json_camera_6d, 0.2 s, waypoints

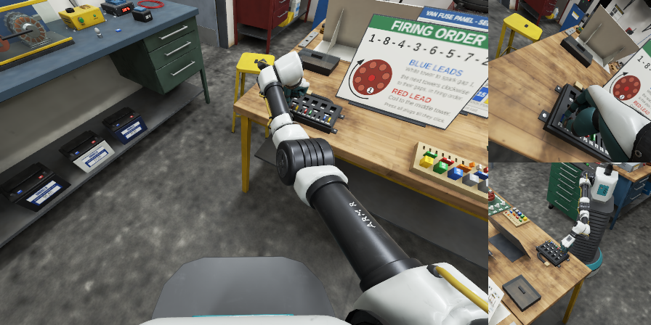R 181 -247 761, 3 54 84, 54 -71 44, 0, tips 15 38 124, 16 55 125, 6 44 74, -10 40 66, -21 39 60. Base. Camera 531, 0 -59 -81
{"arm": {"position": [0.181, -0.247, 0.761], "rotation": [-0.840, -0.444, 0.313, 0.543, -0.714, 0.443], "gripper": 0.000, "thumb": [0.015, 0.038, 0.124], "index": [0.016, 0.055, 0.125], "middle": [0.006, 0.044, 0.074], "ring": [-0.010, 0.040, 0.066], "little": [-0.021, 0.039, 0.060]}, "base": [0.000, 0.000, 0.000]}

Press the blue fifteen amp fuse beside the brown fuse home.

{"arm": {"position": [0.180, -0.237, 0.770], "rotation": [-0.840, -0.441, 0.316, 0.542, -0.710, 0.450], "gripper": 0.000, "thumb": [0.015, 0.038, 0.124], "index": [0.016, 0.056, 0.125], "middle": [0.006, 0.044, 0.074], "ring": [-0.010, 0.041, 0.065], "little": [-0.021, 0.039, 0.060]}, "base": [0.000, 0.000, 0.000]}
